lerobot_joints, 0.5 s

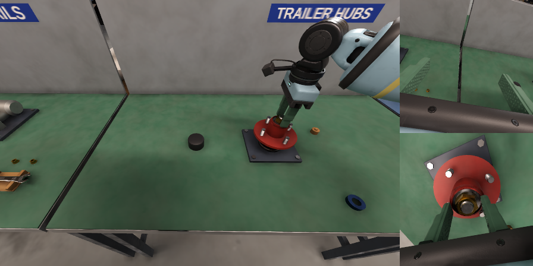R joints 127 40 -87 87 95 -98 145, 571 -242 134, 1 1 -100, 99 -15 1, 46. L joints 12 74 89 134 -84 92 27, 330 445 389, 92 -9 -38, -9 -100 2, 110. Torso joints 377. Base. Camera 206 2 431, 70 1 -71, 2 -100 0
{"right_j1.pos": 126.8, "right_j2.pos": 40.3, "right_j3.pos": -87.0, "right_j4.pos": 86.5, "right_j5.pos": 95.3, "right_j6.pos": -97.6, "right_j7.pos": 145.1, "right_grip.pos": 41, "left_j1.pos": 12.1, "left_j2.pos": 73.7, "left_j3.pos": 89.2, "left_j4.pos": 134.0, "left_j5.pos": -83.6, "left_j6.pos": 91.7, "left_j7.pos": 27.3, "left_grip.pos": 100, "t1.pos": 376.9, "forward.pos": 0.0, "left.pos": 0.0, "turn_left.pos": 0.0}

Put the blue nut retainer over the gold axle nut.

{"right_j1.pos": 128.0, "right_j2.pos": 39.9, "right_j3.pos": -86.3, "right_j4.pos": 85.8, "right_j5.pos": 96.0, "right_j6.pos": -99.2, "right_j7.pos": 144.5, "right_grip.pos": 41, "left_j1.pos": 12.1, "left_j2.pos": 73.7, "left_j3.pos": 89.2, "left_j4.pos": 134.0, "left_j5.pos": -83.5, "left_j6.pos": 91.7, "left_j7.pos": 27.2, "left_grip.pos": 100, "t1.pos": 376.9, "forward.pos": 0.0, "left.pos": -0.1, "turn_left.pos": 0.0}
